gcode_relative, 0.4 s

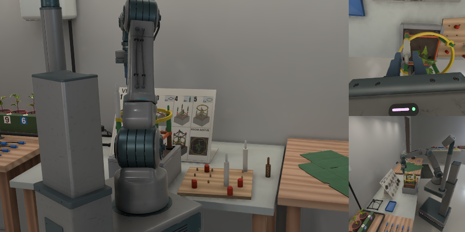R 394 418 1098, 0 1 -100, 57 -82 -1, 24. Base. Camera -651 -845 1367, 69 69 -24, 70 -71 -3

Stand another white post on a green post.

G91 G1 X0.1 Y0.2 Z15.2
